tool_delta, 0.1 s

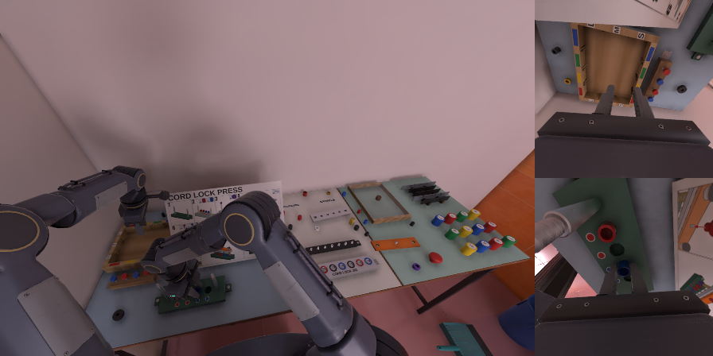R -234 699 254, 21 98 -2, 8 0 100, 21. L -447 578 414, -20 98 -6, 29 0 -96, 32. Base. Camera 736, 0 64 77, 100 0 0

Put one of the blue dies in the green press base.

R500500502500500500511 L500500500500500500500
